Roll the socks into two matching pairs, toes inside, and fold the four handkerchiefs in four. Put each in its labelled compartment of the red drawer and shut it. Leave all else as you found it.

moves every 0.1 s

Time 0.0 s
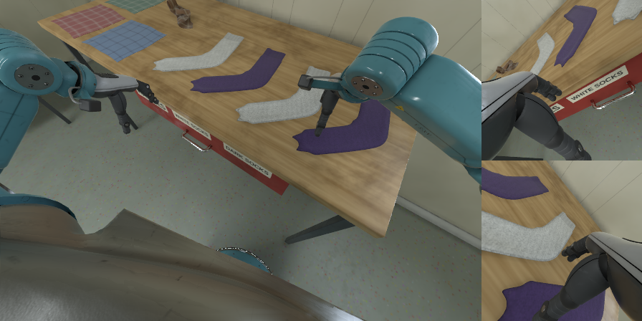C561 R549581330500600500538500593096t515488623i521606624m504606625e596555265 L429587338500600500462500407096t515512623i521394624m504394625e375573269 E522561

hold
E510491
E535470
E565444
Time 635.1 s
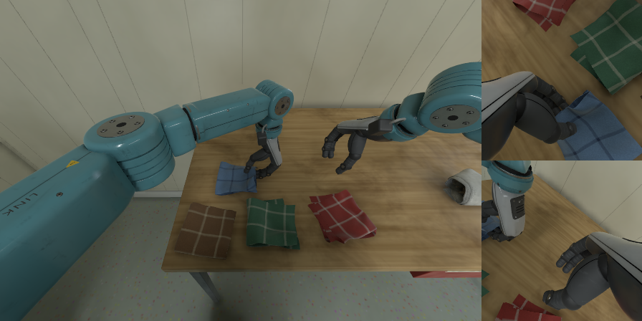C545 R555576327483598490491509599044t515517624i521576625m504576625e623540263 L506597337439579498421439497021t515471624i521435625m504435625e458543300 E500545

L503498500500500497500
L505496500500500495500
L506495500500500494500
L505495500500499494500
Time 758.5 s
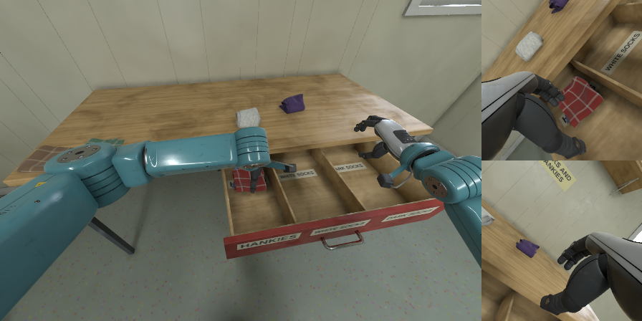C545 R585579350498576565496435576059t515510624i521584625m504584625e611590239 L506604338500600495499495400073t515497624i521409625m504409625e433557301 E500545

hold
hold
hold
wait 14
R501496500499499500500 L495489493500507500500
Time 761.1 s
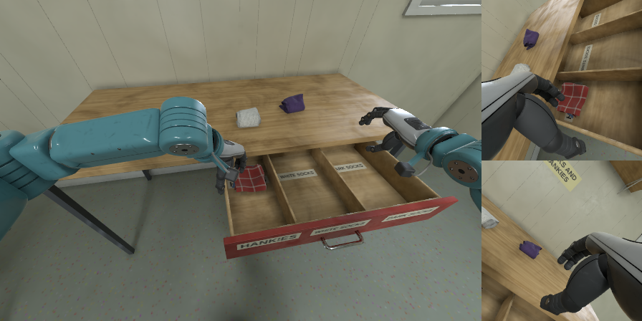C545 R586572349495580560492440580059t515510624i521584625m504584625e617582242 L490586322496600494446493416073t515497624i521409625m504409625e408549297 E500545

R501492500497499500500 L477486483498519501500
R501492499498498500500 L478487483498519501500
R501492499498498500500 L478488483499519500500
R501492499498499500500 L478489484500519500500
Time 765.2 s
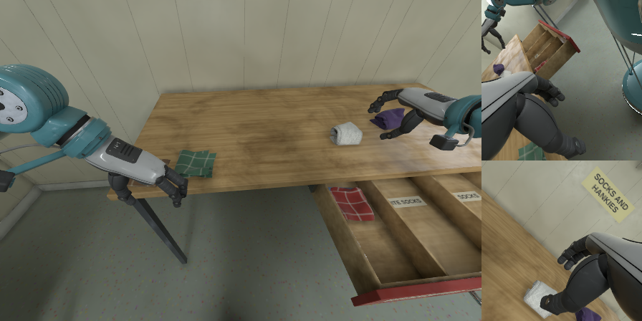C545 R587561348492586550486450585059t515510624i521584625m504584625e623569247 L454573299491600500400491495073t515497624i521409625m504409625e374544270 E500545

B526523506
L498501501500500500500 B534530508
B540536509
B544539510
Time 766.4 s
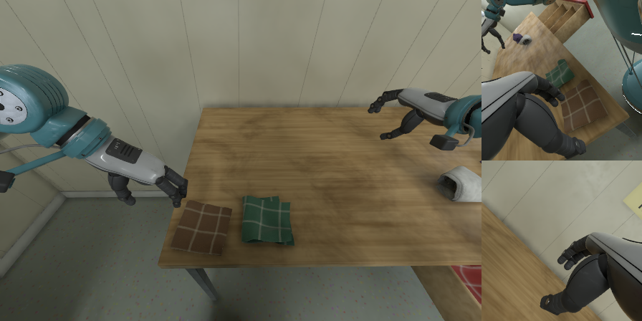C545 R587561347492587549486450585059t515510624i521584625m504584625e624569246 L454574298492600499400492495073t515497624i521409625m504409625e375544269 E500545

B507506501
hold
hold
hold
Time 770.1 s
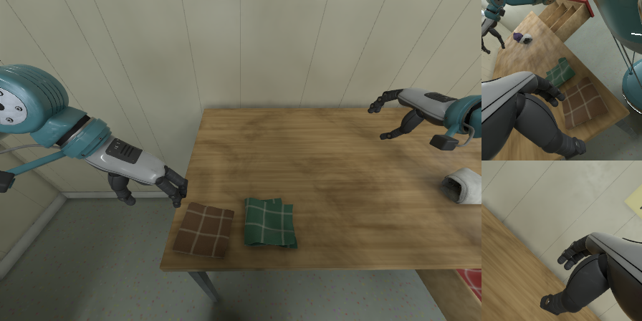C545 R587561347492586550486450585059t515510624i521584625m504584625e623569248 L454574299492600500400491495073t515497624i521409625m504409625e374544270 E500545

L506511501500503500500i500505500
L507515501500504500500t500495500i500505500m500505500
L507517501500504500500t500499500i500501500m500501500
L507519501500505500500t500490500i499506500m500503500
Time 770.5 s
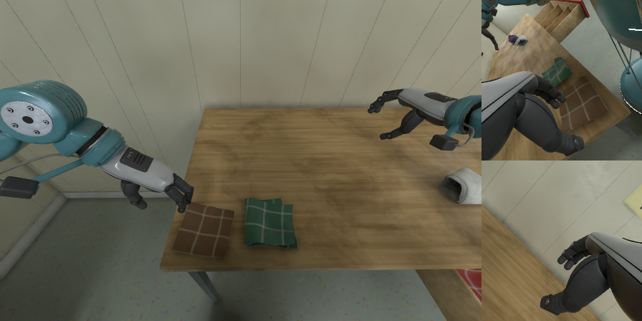C545 R587561347492587550486450585059t515510624i521584625m504584625e623569248 L457579299491600500400491500063t515492624i521414625m504414625e375547272 E500545

L506520501500505500500t500498500i500502500
L505521501500505500500t500495500i500504500
L504521500500505500500t500502500i500501500m500502500
L502520501501504500500t500501500m500501500
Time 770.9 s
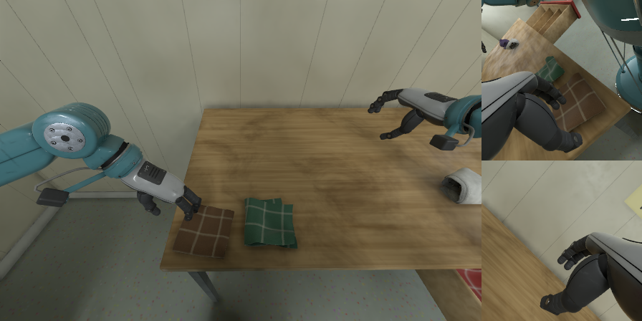C545 R587561347492586550486450585059t515510624i521584625m504584625e623569248 L459588299491600500401491508055t515487624i521418625m504417625e377552273 E500545

L501519500501503500500
L500516500
L500514500500501500500
L500509500
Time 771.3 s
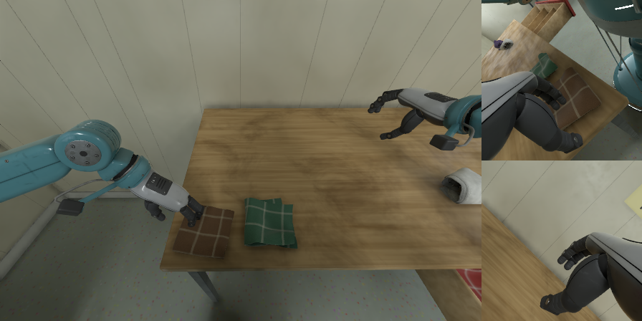C545 R587561347492586550486450585059t515510624i521584625m504584625e623569248 L459595299491600501401491511056t515488624i521418625m504417625e377555273 E500545

hold
hold
hold
L500503500
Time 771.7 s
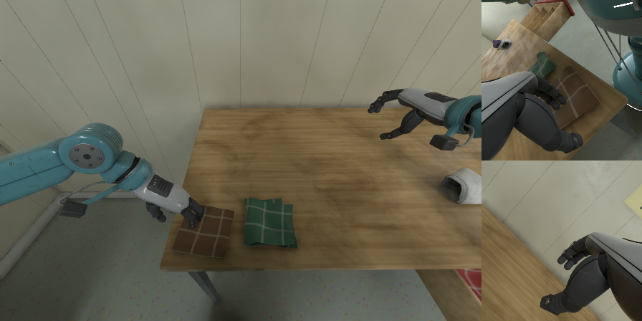C545 R587561347492586550486450585059t515510624i521584625m504584625e623569248 L460596299491600501401491511056t515488624i521418625m504417625e377555273 E500545

L500507500
L500509500
L500509500
L500509500
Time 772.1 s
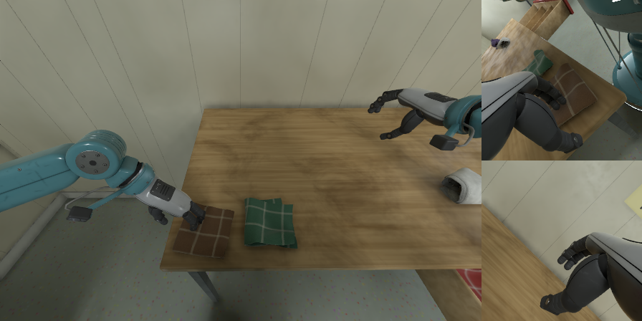C545 R587561347492586550486450585059t515510624i521584625m504584625e623569248 L460600299491600501401491511056t515488624i521418625m504417625e377557272 E500545

L499508500
L499505500
L499502500500500499500t500499500
L496502500500499496500m500501500
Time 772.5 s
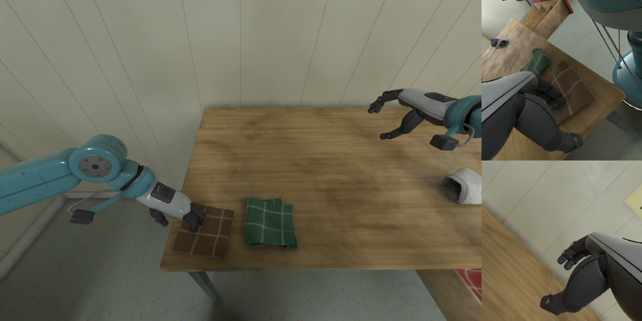C545 R587561347492586550486450585059t515510624i521584625m504584625e623569248 L459602299493600501401493511055t515488624i521418625m504417625e377558271 E500545

L492503500499498492500m500501500
L489504500499498489500t500496500i500503500m500502500
L489504500499499487500t500499500i500502500
L490504500499499486500t500496500i500503500
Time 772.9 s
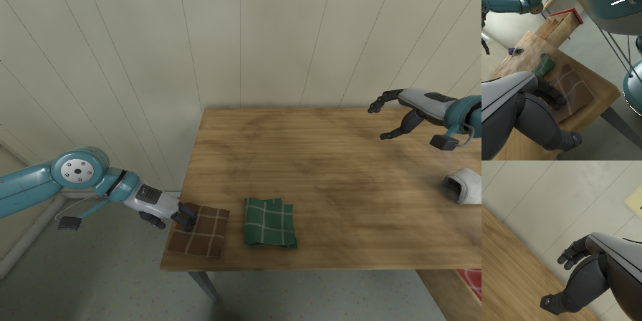C545 R587561347492586550486450585059t515510624i521584625m504584625e623569248 L456603299510600499401510509052t515486624i521420625m504419625e372558263 E500545

L491505500499498486500t499500500i500501500m500502500
L491505500499498486500
L491505499499499486500m500502500
L491505499499499485500
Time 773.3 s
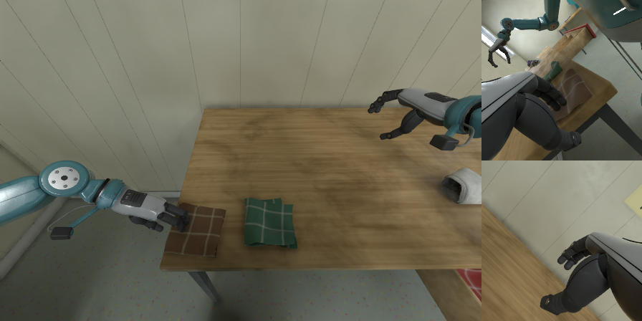C545 R587561347492586550486450585059t515510624i521584625m504584625e623569248 L453605299530595498405530506050t515486624i521421625m504420625e368558254 E500545

L491505500499498485500m500501500e495499486
L491506500499498485500t501496500i500503500m500501500
L492506500500498484500t500498500i500502500m500502500
L492505499500499484500t501494500i500504500
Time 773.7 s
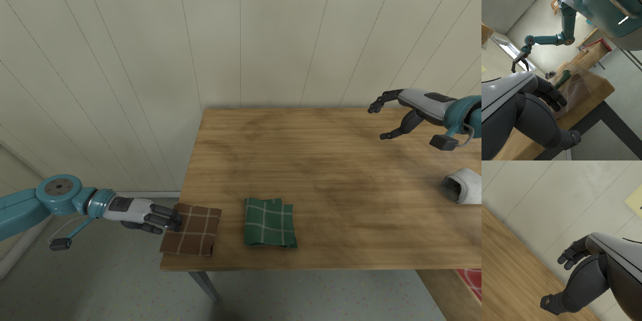C545 R587561347492586550486450585059t515510624i521584625m504584625e623569248 L450607299552585498415552503047t515483624i521422625m504421625e366559248 E500545

L492505499500499484500t500499500i500501500
L493505500500498484500t500501500
L494506500500498484500t500501500m500501500
L494506499500499483500i500501500
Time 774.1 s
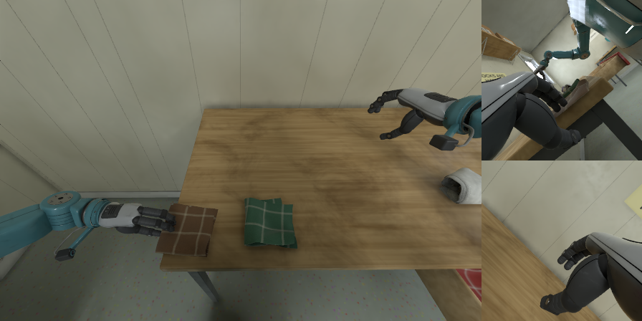C545 R587561347492586550486450585059t515510624i521584625m504584625e623569248 L448608299571571499429571501045t515483624i521423625m504423625e367564246 E500545

L494505499500499484500m500501500e507522494
L496503500500499490500
hold
hold
hold
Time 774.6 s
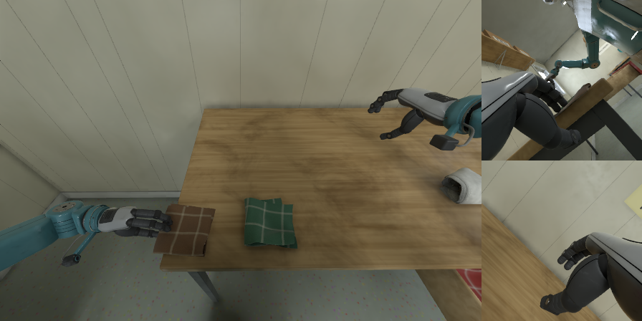C545 R587561347492586550486450585059t515510624i521584625m504584625e623569248 L447609299579561500439579500044t515483624i521424626m504423625e369570244 E500545

L501498500t500498500i500503500m500503500
L502496500t500494499i500504499m500502499
L502496500t500498500i500502500m500502500e500502496
L502497500t500496500i500505500m500504500e501505496
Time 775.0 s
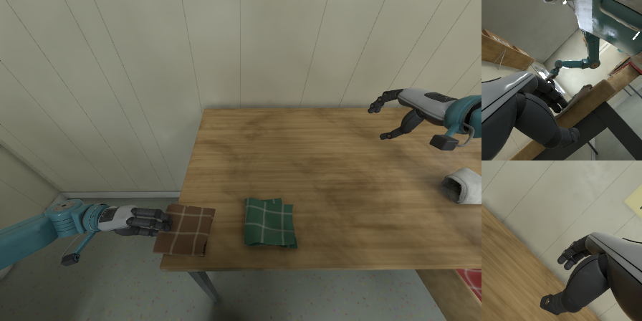C545 R587561347492586550486450585059t515510624i521584625m504584625e623569248 L447608299579562500438579500038t515479624i521427625m504426625e369570243 E500545

L502498499t500497500e501504497
L502498500t500496500i500505500m500504500e501503498
L502498500t500496500i500504500m500504500e501503498
L502498500i500505500m500504500e501503498
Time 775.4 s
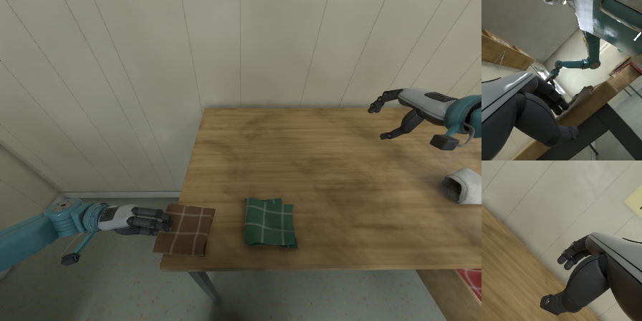C545 R587561347492586550486450585059t515510624i521584625m504584625e623569248 L448607298579562500438579500029t515476624i521432625m504430625e369571242 E500545

L501498500t500496500m500504500e501503498
L501497500t500496500i500505500m500504500e501503498
L502498500t500496500m500504500e501503498
L502498500t500496500i500505500m500504500e502504498
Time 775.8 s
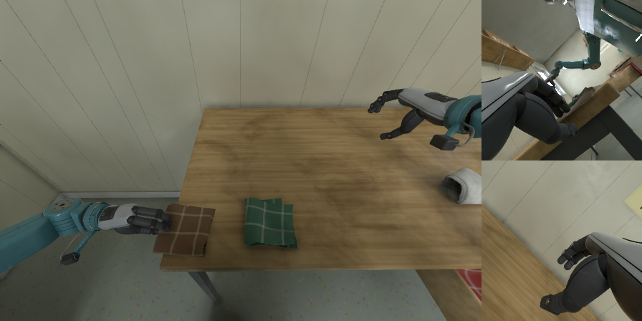C545 R587561347492586550486450585059t515510624i521584625m504584625e623569248 L449606298579562500438579500020t516471624i521438625m504435625e369572242 E500545

L502498500t500496500m500504500e502504498
L502498500t500496500i500505500m500504500e501503498
L502498500t499496500i500505500m500505500e501504498
L502497500t499496500i500505500m500505500e501503498
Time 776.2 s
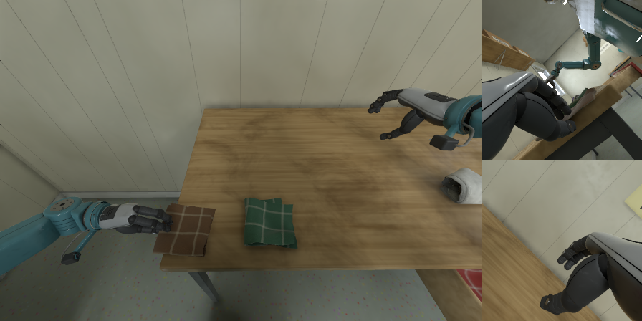C545 R587561347492587550486450585059t515510624i521584625m504584625e623569248 L449605298579562500438579500010t515467624i521443626m504440625e370574241 E500545

Lt500496500i500506500m500505500e501502499
Lt500496500i500506500m500505500
Lt500495500i500507499m500505500
Lt500494500i500508498m500505500
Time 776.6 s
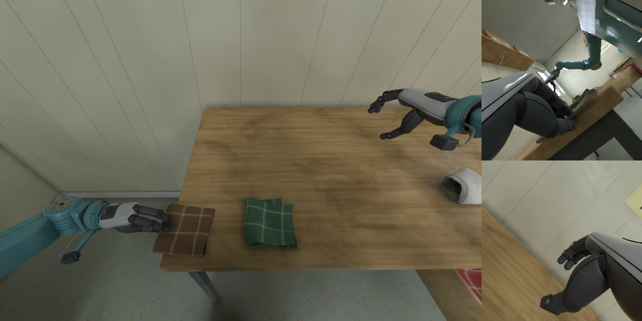C545 R587561347492586550486450585059t515510624i521584625m504584625e623569248 L450604298579561500439579500004t515465625i521446627m504446626e370574240 E500545

Lt500492499i500504499m500505500
Lt500497499m500506499
Lt501485495i499510496m500505497
Lt503471488i498520491m500509494
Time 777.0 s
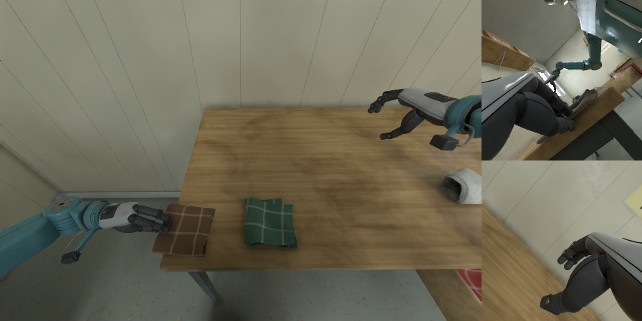C545 R587561347492586550486450585059t515510624i521584625m504584625e623569248 L450604298579561500439579501002t515464626i522448626m504448626e370574240 E500545

Lt505459480i496528486m501514492
Lt506458478i496530485m501514492
Li497530484
hold
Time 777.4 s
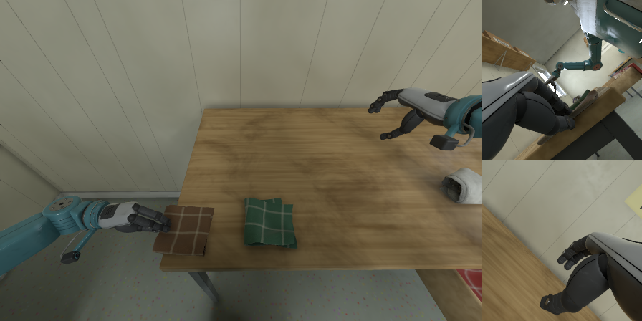C545 R587561347492586550486450585059t515510624i521584625m504584625e623569248 L450604299579561500439579501000t516463625i522448626m508448626e370574240 E500545

Lt505458477
hold
L499502500
L498500500
L496499500e500501497
L496498500e501503496
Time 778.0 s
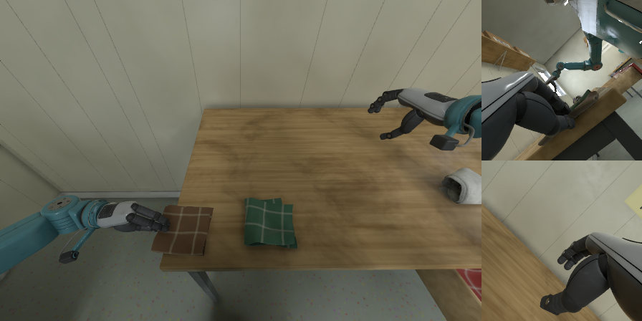C545 R587561347492586550486450585059t515510624i521584625m504584625e623569248 L449603299579561500439579501000t516462625i522448626m509448626e370574240 E500545

L497494500500500502500e500500496
L500487500500500505500e497495497
L502481501500500508500e495491499
L502479501500500509500e495489501
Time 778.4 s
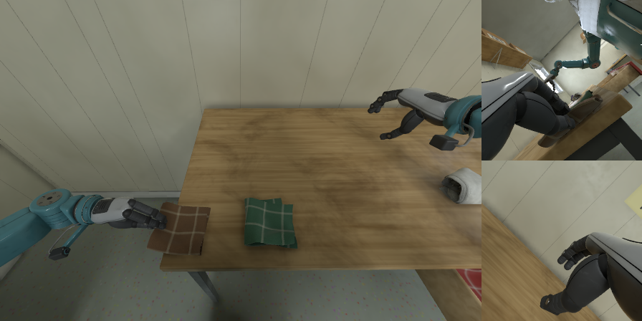C545 R587561347492587550486450585059t515510624i521584625m504584625e623569248 L449599299575566500434575500000t516462625i522448626m509448626e369573239 E500545

L503477501500500510500e494486502
L505476501500499511500
L507476501499498511500
L507476500499498511500
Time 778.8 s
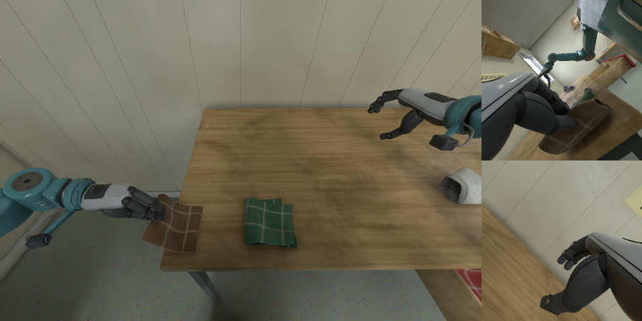C545 R587561347492586550486450585059t515510624i521584625m504584625e623569248 L450589299563578501422563499000t516463625i522449626m509448626e366566241 E500545

L508477499500499512500
L509478500500499513500
L509479500499498512500
L508479501499496512500
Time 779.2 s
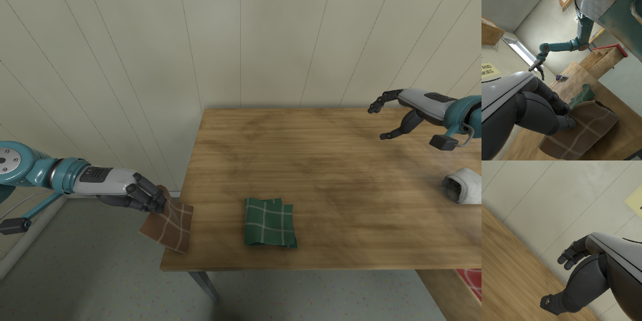C545 R587561347492587550486450585059t515510624i521584625m504584625e623569248 L453580299548588501412548497000t516463625i522449626m509448626e366560246 E500545

L507480501499495511500
L507481501499495510500
L507483501499495510500
L506485502499495510500i496528485
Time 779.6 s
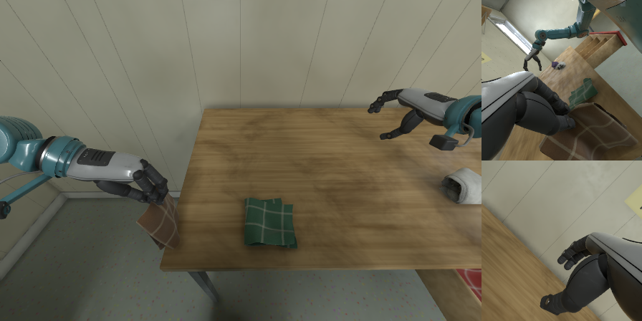C545 R587561347492586550486450585059t515510624i521584625m504584625e623569248 L456572300532595503406533490000t516463625i522449626m509448626e367557253 E500545

L505486502499495508500
L505488501499496507500
L504491501499497506500
hold
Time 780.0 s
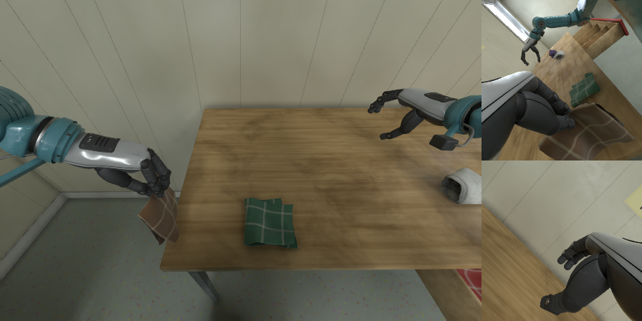C545 R587561347492586550486450585059t515510624i521584625m504584625e623569248 L457568300521598504404522484000t516463625i522449626m509448626e370556261 E500545

hold
hold
hold
hold
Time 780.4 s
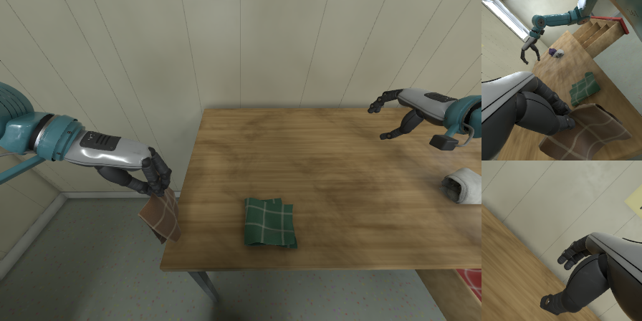C545 R587561347492586550486450585059t515510624i521584625m504584625e623569248 L457567300521598504404521483000t516463625i522449626m509448626e370556261 E500545

hold
hold
hold
hold
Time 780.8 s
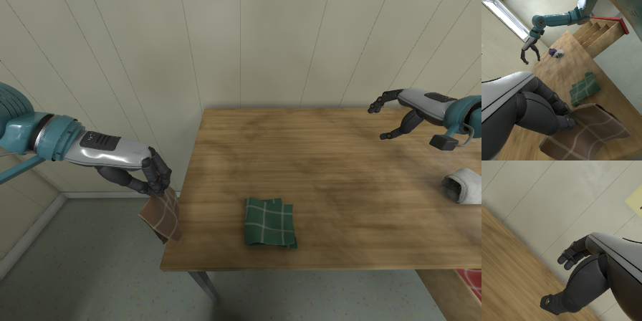C545 R587561347492586550486450585059t515510624i521584625m504584625e623569248 L457567300521598504404521483000t516463625i522449626m509448626e370556261 E500545

hold
hold
hold
hold
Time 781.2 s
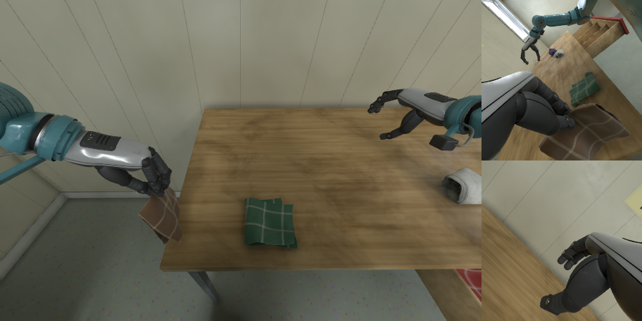C545 R587561347492586550486450585059t515510624i521584625m504584625e623569248 L457567300521598504404521483000t516463625i522449626m509448626e370556261 E500545

hold
hold
hold
hold
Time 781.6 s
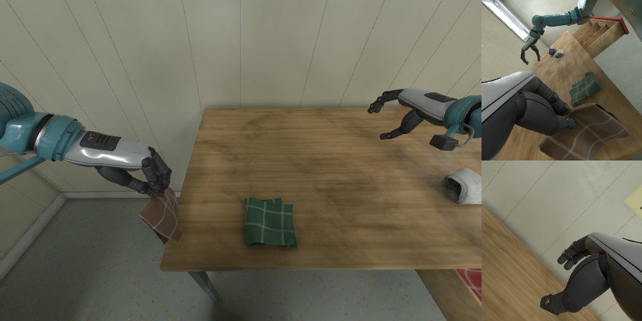C545 R587561347492586550486450585059t515510624i521584625m504584625e623569248 L457567300521598504404521483000t516463625i522449626m509448626e370556261 E500545

hold
hold
hold
hold
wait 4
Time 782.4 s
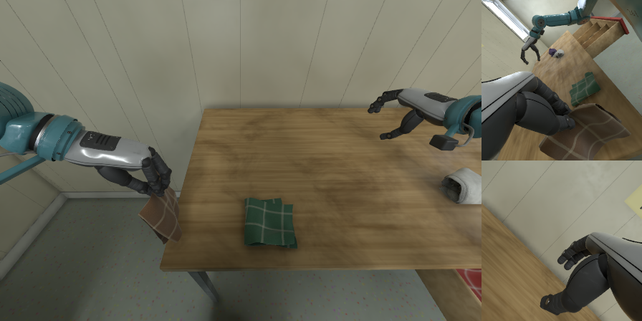C545 R587561347492586550486450585059t515510624i521584625m504584625e623569248 L457567300521598504404521483000t516463625i522449626m509448626e370556261 E500545

B496497499
B489490498
L501499498500500501500 B480482496
B471475494
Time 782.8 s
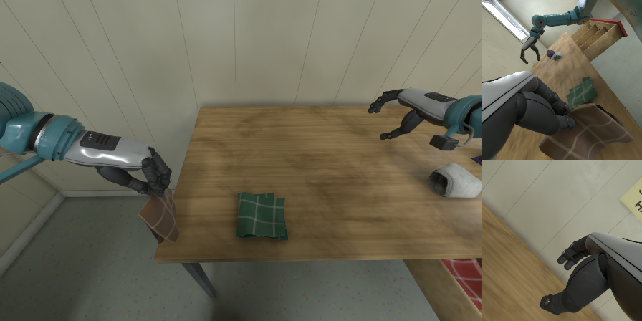C545 R587561347492587549486450585059t515510624i521584625m504584625e621569249 L457567300521598504404521483000t516463625i522449626m509448626e369556262 E500545

B464470493
B459465492
B455461491
B453459491
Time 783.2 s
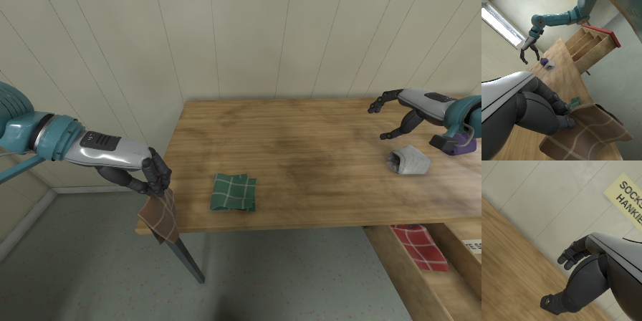C545 R587561347492587550486450585059t515510624i521584625m504584625e620569251 L457567300520598504404521483000t516463625i522449626m509448626e368556263 E500545

B452459491
B454461491
B457464491
B462468492
